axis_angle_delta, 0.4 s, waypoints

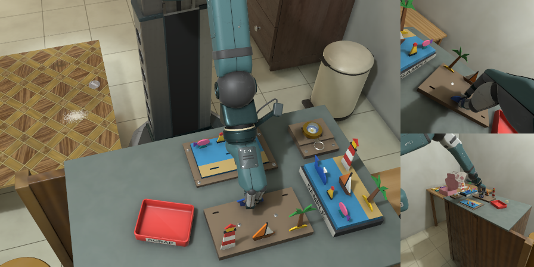R 735 -85 971, 6 5 -100, 97 -22 5, 0, tips 15 39 125, 16 53 126, 7 44 74. Base. Camera 1121 -341 1717, -60 22 -77, 34 94 0

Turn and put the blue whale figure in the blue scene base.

position: -0.1 0.0 0.7; rotation: -0.66 0.27 0.70 0.7; thumb: 0.0 0.6 -0.2; index: 0.1 -0.7 -0.2; middle: 0.0 0.0 -0.5
base: 0.0 0.0 0.0
